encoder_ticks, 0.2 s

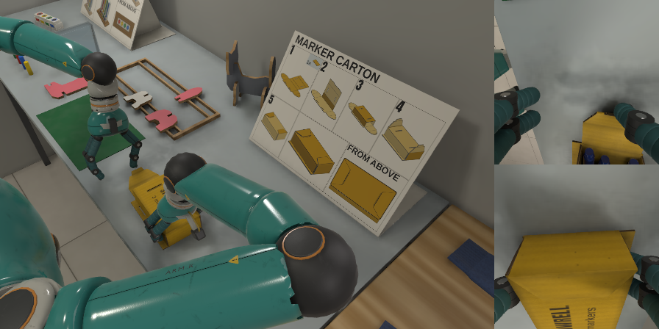R joints 132 70 -98 134 -86 50 97, 389 -50 26, 2 37 -93, -99 11 2, 80, tips 0 -52 145, 12 46 147, -12 46 146. L joints 113 86 -77 129 -67 75 59, 375 175 38, -21 -22 -95, 97 -14 -19, 66, tips 0 43 145, 12 -41 147, -12 -41 147. Torso joints 305. Base. Camera 158 -535 712, 47 52 -71, 74 -68 -1
3551,2845,932,3572,1065,2612,3149,80,0,-52,145,12,46,147,-12,46,146,3335,3023,1174,3510,1288,2905,2714,66,0,43,145,12,-41,147,-12,-41,147,305,0,0,2048

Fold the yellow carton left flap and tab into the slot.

3549,2843,931,3572,1059,2610,3153,65,0,-34,145,12,30,146,-12,32,146,3331,3025,1172,3509,1285,2904,2709,66,0,42,146,12,-41,147,-12,-41,147,305,0,0,2048
